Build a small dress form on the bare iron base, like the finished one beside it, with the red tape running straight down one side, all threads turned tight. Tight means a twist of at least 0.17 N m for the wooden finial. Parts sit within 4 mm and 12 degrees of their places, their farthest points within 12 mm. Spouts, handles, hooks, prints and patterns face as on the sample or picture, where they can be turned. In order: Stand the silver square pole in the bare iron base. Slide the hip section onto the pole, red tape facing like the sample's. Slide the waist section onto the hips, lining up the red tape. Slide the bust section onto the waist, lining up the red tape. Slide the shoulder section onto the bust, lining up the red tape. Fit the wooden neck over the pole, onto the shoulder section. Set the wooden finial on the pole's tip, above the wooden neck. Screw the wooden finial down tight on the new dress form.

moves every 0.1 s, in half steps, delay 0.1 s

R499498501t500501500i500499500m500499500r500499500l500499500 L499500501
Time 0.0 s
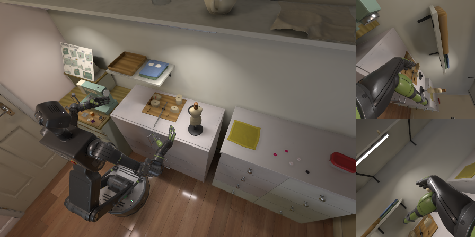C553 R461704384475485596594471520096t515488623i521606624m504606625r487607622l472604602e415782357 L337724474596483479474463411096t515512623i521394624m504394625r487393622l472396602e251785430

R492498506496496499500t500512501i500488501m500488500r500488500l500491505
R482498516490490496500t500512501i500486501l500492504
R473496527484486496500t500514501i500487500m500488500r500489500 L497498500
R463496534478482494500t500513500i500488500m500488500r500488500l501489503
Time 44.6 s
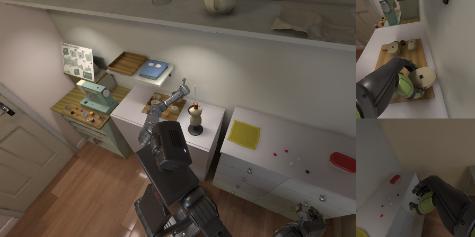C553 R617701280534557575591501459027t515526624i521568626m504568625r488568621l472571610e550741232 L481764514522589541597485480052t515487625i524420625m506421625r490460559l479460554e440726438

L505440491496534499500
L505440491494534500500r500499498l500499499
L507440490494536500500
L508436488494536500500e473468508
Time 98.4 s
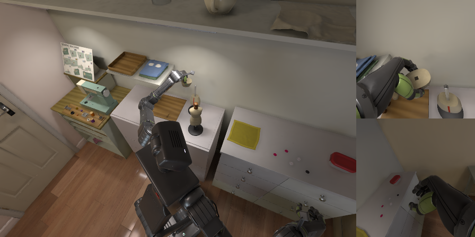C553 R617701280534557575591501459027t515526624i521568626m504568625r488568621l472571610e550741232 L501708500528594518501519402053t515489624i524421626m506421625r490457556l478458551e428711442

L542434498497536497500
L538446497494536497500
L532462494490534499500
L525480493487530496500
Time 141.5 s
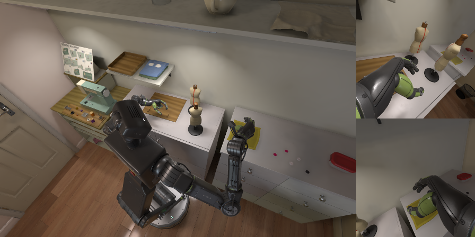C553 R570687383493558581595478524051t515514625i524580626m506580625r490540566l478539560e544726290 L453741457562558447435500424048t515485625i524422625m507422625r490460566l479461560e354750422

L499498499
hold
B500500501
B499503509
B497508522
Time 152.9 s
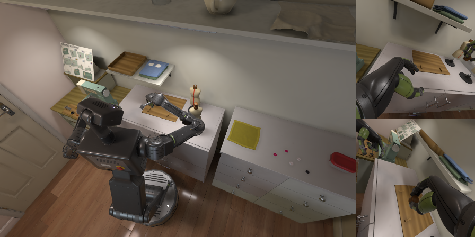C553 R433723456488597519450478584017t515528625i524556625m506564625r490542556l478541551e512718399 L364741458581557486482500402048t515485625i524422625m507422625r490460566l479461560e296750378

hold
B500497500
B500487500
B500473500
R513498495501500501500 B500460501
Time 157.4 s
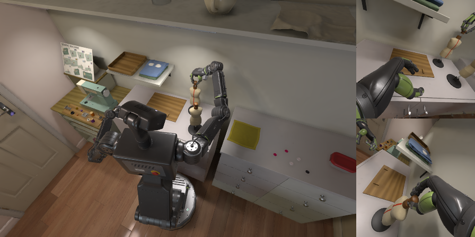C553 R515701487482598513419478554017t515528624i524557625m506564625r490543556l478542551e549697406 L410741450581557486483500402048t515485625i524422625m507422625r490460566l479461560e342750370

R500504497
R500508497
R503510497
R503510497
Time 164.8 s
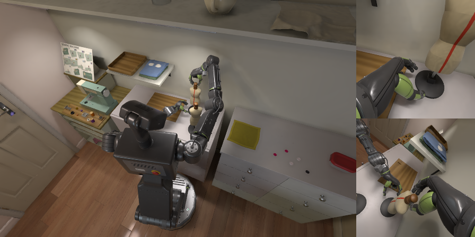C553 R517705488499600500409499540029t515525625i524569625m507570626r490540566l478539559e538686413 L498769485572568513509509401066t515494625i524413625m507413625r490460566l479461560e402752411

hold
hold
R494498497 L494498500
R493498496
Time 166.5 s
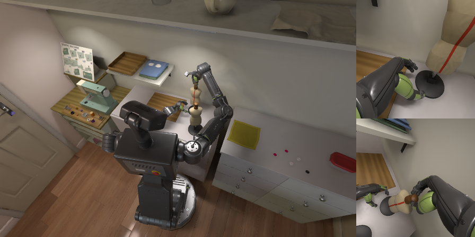C553 R517705487500600500487500599019t515530624i524562625m506565626r491540563l479540556e551694405 L498769485572568513510509401066t515494625i524413625m507413625r490460566l479461560e402752411

R496496499500610500500r499500497l500500498
R497496497501602499500
R497496497501566499500r500501497l500501498
hold
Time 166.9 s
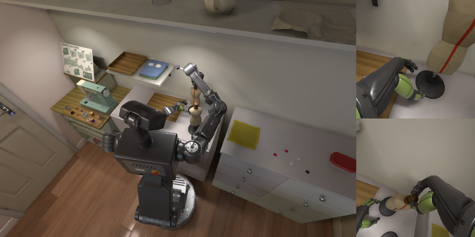C553 R516705487499600500561500579019t515530624i524562625m507566626r490540560l479540554e541690411 L497769485572568513510509401066t515494625i524413625m507413625r490460566l479461560e402752411

Rt501515495i499495498m499490496r500501498l500501498
R501496496t501512497i499497499m499492497r500501498
Rl500501499
Ri499496499r499501499
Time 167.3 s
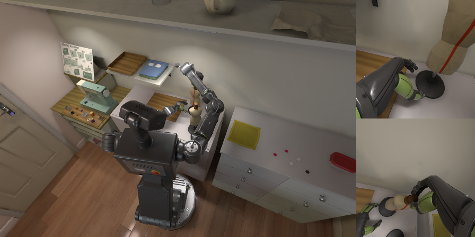C553 R516705487499600501569500572019t515530624i524562625m506566626r490541557l478541552e539690412 L497769485572568513510509401066t515494625i524413625m507413625r490460566l479461560e402752411

Rr499502499
R497494497
hold
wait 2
R497496497500488500500t500506498i500498499m500496498 L507502501
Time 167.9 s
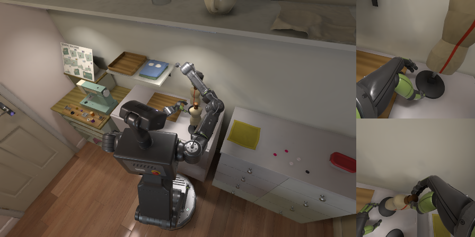C553 R516705487499600500569500572019t515530624i524562625m506566626r490543556l478542551e539689412 L497769485572568513510509401066t515494625i524413625m507413625r490460566l479461560e402752411

R497496497500470500500t499500500i500499500m500499500 L517510502
R499498499500442500500t500498500i500502500m500502500 L527516503
R501498499500416500500t500496500i500504500m500504500e548510471 L530518503
R500498497500404500500i500505500m500504500 L531520504e529482513
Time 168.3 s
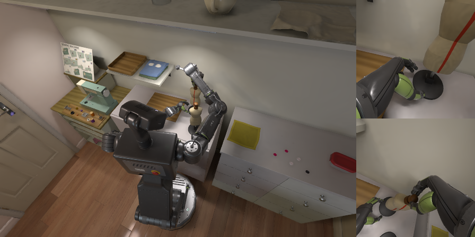C553 R516705488500600500543500590023t515528624i524564625m506567626r490543556l478542551e543691410 L502772486572568513509509401066t515494625i524413625m507413625r490460566l479461560e406751411

R498498496499404501500m500502500 L529520504e523476519
R496498499499404501500i500502500r500498504l501498503 L520516505e519478515
R497500500500404503500i500501500r500499504l500499503 L511520502e516486509
R496498499501402501500i500501500r501497504l501497503 L507514501e512490508
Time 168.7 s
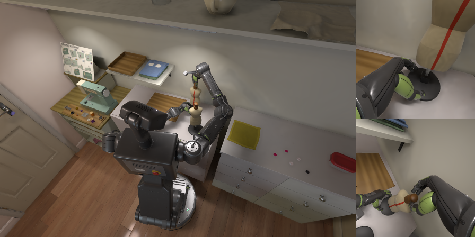C553 R516705487500600499474501597029t515525624i524568625m506570626r490542558l478541553e551693405 L508776487572568513509509401066t515494625i524413625m507413625r490460566l479461560e411748413

R497498497501402501500m500499499r500499505l501499505 L503512500e507492507
R497496497501410501500 L500506497e505492507
R497496497501418499500r500501503 L499506499e503492506
R497498497501440499500r500500502l500500502 Le504494504
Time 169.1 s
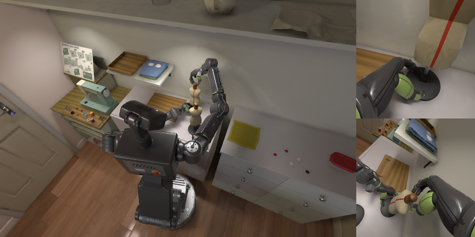C553 R516704488499600500419499558029t515525624i524569625m506569625r490540563l479539558e545690409 L509778488572568513509509401066t516494625i524413625m507413625r490460566l479461560e411746415

R497500497500470500500r500500502 L499506499t499499500
Lm499499501
R501498496 Lt498498500
hold
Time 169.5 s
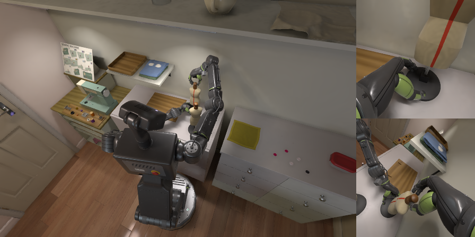C553 R516705488499600500408499540029t515525624i524569625m506569625r490541565l479539559e538685413 L509779488573568513509509401067t516495624i524413625m507413625r490460566l479461560e411746416

Lt498498500m499499501
hold
Lt498498500
Lt497498500m499499500
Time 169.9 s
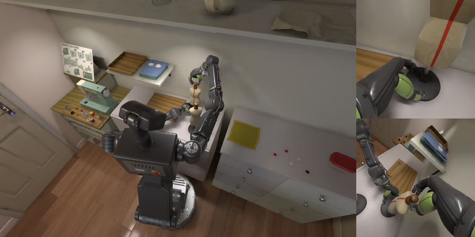C553 R516705487499600500409499540029t515525624i524569625m506569625r490541565l479539559e538685412 L509778488572568513509509401067t516495624i524413625m507413625r490460566l479461560e411746416

R499500499500502500500t500505500i500496500m500496500
R503500500500506500500 Lt497497500m499498500
R507500501501518499500i500496500m500496500
R503500500501542499500t500499500i500495500m500501500
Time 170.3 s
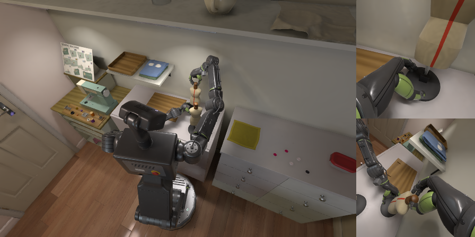C553 R517705488499600500410499544023t515528625i524565625m506567625r490541565l479539559e539685412 L509778488573568513509509401067t515494624i524413625m506413625r490460566l479461560e412746416

R500500500500568500500t500505499i499499500m500498499
R499500499500588500500t501512497i499497499m500495498r500500498l500500498
R497500500500600500500t502518495i499494498m500491497r500500497l501500497 Lm499499501
R494498500500606500500m500490497
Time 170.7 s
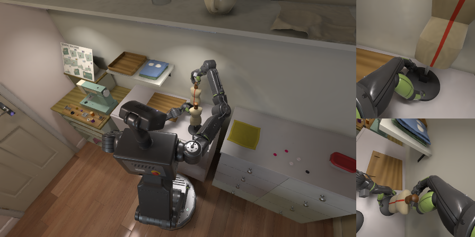C553 R517705488500600500445500584019t515530624i523563625m506567625r490541564l478539558e548692407 L509778488573568513509509401067t515494624i524413625m506413625r490460566l479461560e411746416

R496498502500608500500t501516495i499493498m499489497r500500497l501501497
R496498502501610501500m499489496r500500497
R496498502500610500500l500500498 Lt497497500
R496498502500610500500r500500497l500500498
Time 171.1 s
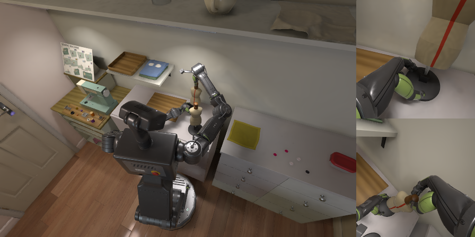C553 R517705488499600500521500598018t516531624i523562625m506566625r490541561l479540555e549692406 L509778488573568513509509401067t515494624i524413625m506413625r490460566l479461560e412746416

R496496502501596499500
R497496500501556499500r500501497l500501498
Rt500514496i499495499m500490497l500501498 Lm500498501
Rt500511497i500497499m500492497 Lt498496500
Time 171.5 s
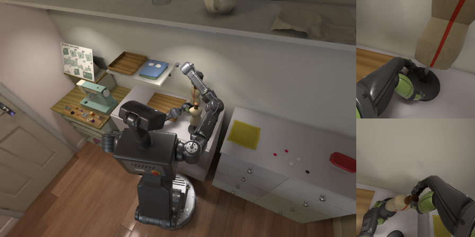C553 R516705489499600501569500572018t516531624i523562625m506566625r490541557l478541553e539689412 L509778488573567513509509401067t515494624i524413625m506413625r490460566l479461560e412746416

Rr499501499l500501499
Rl500501499
Rr500501499
R499498501
hold
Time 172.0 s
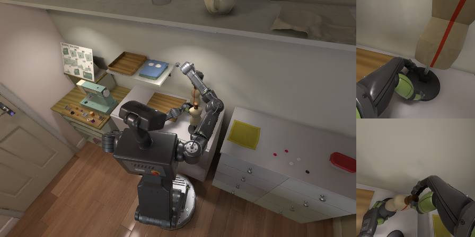C553 R516705489499600501569500572018t515531624i524562625m506566626r490542556l478542551e539689412 L509778488573568513510509401066t515494624i524413625m506413626r490460566l479461560e412746415

Lt497496500
Lm500498500
hold
Rt500510497i499497499m500492497r500501500
R500498497500490500500t500504499i500499500m500496499 L497508500
R500498497500474500500t500499500i500501500m500501500r500499500 L497510500e502496504
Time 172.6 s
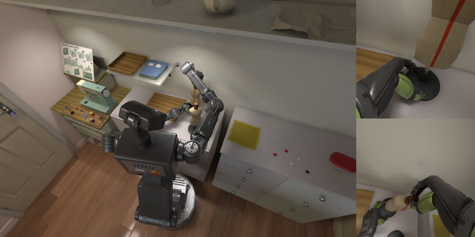C553 R516705489499600501569500572018t515531624i524562625m506566626r490543556l478542551e539688413 L509778488573568513509509401067t515494624i524413625m506412625r490460566l479461560e412746416

R500498497500442500500t500498500i500503500m500503500r500499500 Le502494507
R500500497499410501500t500496500i500504500m500504500 L497512500m500499500
R501500496499394501500 Le502494507
R501500496500388500500i500503500m500501500r500499502l500499501 L499514499m499499501
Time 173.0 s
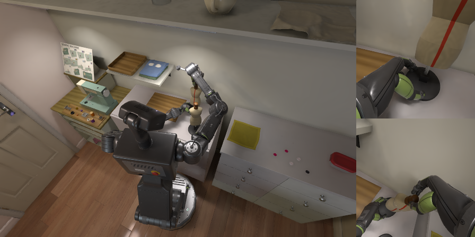C553 R516705489499600500535500594024t516528624i524565625m506569626r490542556l478542551e546691408 L509778488573567513509509401067t516494624i524413625m507412625r490460566l479461560e411745417

R500500497500388500500t500498500i500503500m500499500r500499506l501497503 Lm499500501e503494506
R500500497500390503500l501498505 L497516500t496496500
R500498497500396503500l500499503
R501498499501402501500r500500502l500500502
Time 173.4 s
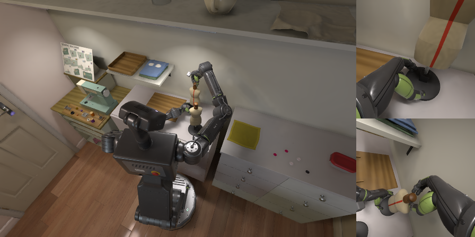C553 R517705488500600499455500589029t515525624i524568625m506570626r490541561l479539554e550693406 L509778488573567513509509401067t516494624i524413625m507412625r490460566l479461560e410743418

R499498499503416500500r500500502l500500502 Lm498500500
R497498497503450500500 Lt495495499
Rr500500502l500500502
R501498499499498499500r500500502 Lm498500501
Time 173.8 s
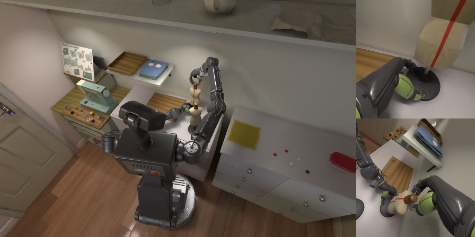C553 R516705488499600501414499551029t515525624i524569625m506569626r490541563l478539557e541688411 L509778488573567513509509401067t516494624i524413625m507412625r490460566l479461560e410743418

Rl500500502
Rr500499501
Rl501500501 Lt495495500
R500500500500502500500t500504500i500496500m500494499
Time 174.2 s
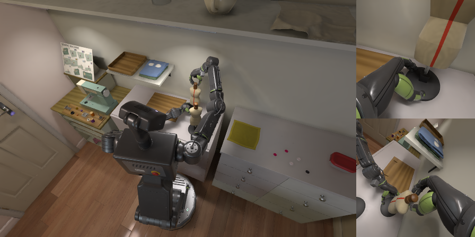C553 R517705488499600500413499550029t515525624i524569625m506569626r490541565l478539559e541688411 L509778488573567513509509401067t516494624i524413625m506412625r490460566l479461560e410743418

R500500500500506500500 Lt495494501
R501502499500516500500t500504500i500496500m500494499
R499500499500538500500t499499500i500496500m500501500
R500500500500562500500i500496500m500501500e541524473 Lt494494500
